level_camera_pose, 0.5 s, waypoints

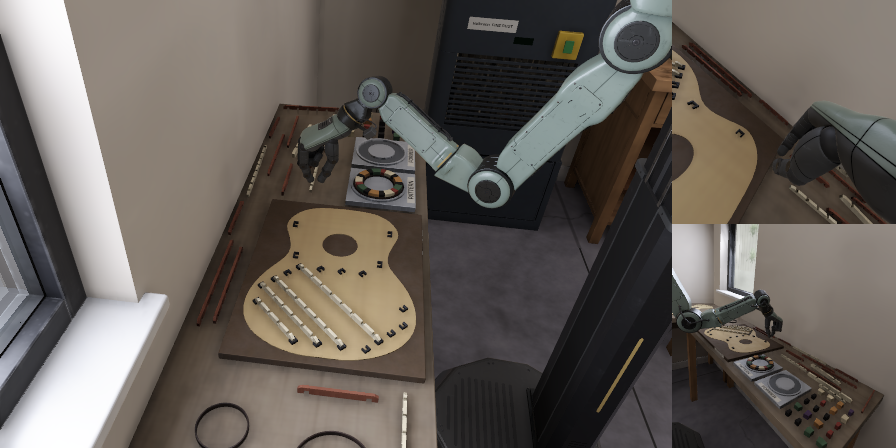R -13 752 1158, -4 100 -1, -100 -4 -2, 0, tips 20 42 148, 22 68 150, 8 53 89, -13 48 79. Base. Camera 865, 3 61 79, 100 -5 0
R497688539496600499400496498000t500500500i500500500m500500500r500500500 B500500500

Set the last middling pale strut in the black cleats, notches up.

R496694575499600500402499518001t500499501i500503501m500500501r500500502
